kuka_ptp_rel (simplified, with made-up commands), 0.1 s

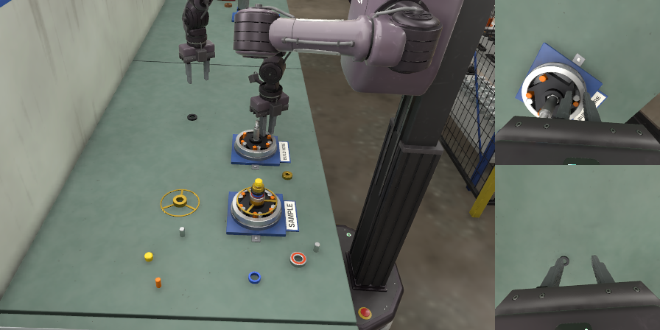R joints 99 36 -120 75 -68 13 8, 567 -264 120, 0 0 -100, -85 -53 0, 52. L joints 89 -2 -115 100 -66 -5 -46, 323 -58 57, 0 1 -100, -85 -53 0, 20. Torso joints 773. Base. Camera 377 1003 762, 0 -78 -62, -100 -4 5

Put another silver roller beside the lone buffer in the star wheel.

R: PTP_REL {A1 0.01, A2 -0.06, A3 0.01, A4 -0.02, A5 -0.03, A6 0.00, A7 0.03}
L: PTP_REL {A1 0.65, A2 1.86, A3 0.44, A4 3.26, A5 -0.57, A6 -0.39, A7 1.20}
L: GRIP(29.3)
